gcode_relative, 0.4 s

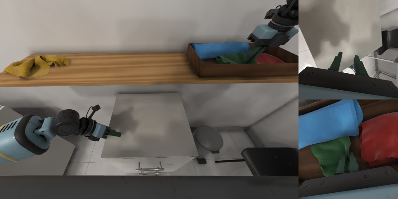R 606 -430 1111, 14 1 -99, 1 -100 -1, 9. L 387 165 840, 14 -58 -80, -43 -77 48, 37. Base. Head 0 49. Camera 185 0 1324, 66 0 -75, 0 -100 0

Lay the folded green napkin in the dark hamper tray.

T1 G91 G1 X0.2 Y-2.7 Z-2.1 A0.0 B0.3 C0.0 S49.1
